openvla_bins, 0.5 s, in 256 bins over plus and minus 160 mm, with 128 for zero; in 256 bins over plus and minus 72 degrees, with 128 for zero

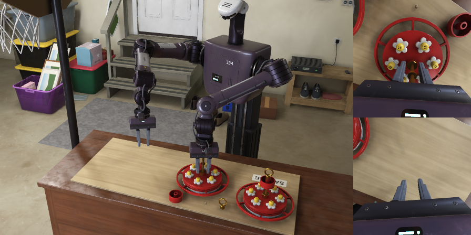R -144 113 1618, 2 96 27, -99 6 -13, 28. L 106 213 1501, -1 89 46, -100 0 -3, 31. Base. Camera 954, 1 -89 -46

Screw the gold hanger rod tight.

128 128 128 128 128 128 64 128 128 128 128 111 119 78 128 128 128
